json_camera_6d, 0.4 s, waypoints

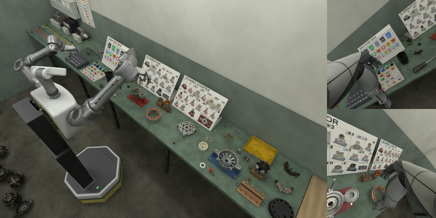R -172 -218 1473, -2 74 67, 100 3 0, 79, tips 11 3 134, 26 99 135, 7 99 135, -11 43 72. L -777 -444 1626, -1 65 76, -66 57 -50, 104, tips 9 10 133, 25 -112 135, 6 -113 135, -11 -113 131. Base. Camera 1254, 2 -65 -76
{"right": {"position": [-0.172, -0.218, 1.473], "rotation": [0.020, -0.668, 0.744, 1.000, 0.026, -0.004], "gripper": 0.079, "thumb": [0.011, 0.003, 0.134], "index": [0.026, 0.099, 0.135], "middle": [0.007, 0.099, 0.135], "ring": [-0.011, 0.043, 0.072]}, "left": {"position": [-0.777, -0.444, 1.626], "rotation": [0.754, 0.503, -0.423, -0.657, 0.565, -0.499], "gripper": 0.104, "thumb": [0.009, 0.010, 0.133], "index": [0.025, -0.112, 0.135], "middle": [0.006, -0.113, 0.135], "ring": [-0.011, -0.113, 0.131]}, "base": [0.000, 0.000, 0.000]}

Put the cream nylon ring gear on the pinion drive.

{"right": {"position": [-0.172, -0.218, 1.473], "rotation": [0.020, -0.668, 0.744, 1.000, 0.026, -0.004], "gripper": 0.079, "thumb": [0.011, 0.004, 0.134], "index": [0.026, 0.099, 0.135], "middle": [0.007, 0.099, 0.135], "ring": [-0.011, 0.043, 0.072]}, "left": {"position": [-0.776, -0.444, 1.625], "rotation": [0.754, 0.503, -0.422, -0.657, 0.565, -0.499], "gripper": 0.104, "thumb": [0.009, 0.010, 0.133], "index": [0.025, -0.112, 0.135], "middle": [0.006, -0.113, 0.135], "ring": [-0.011, -0.113, 0.131]}, "base": [0.000, -0.098, -0.001]}
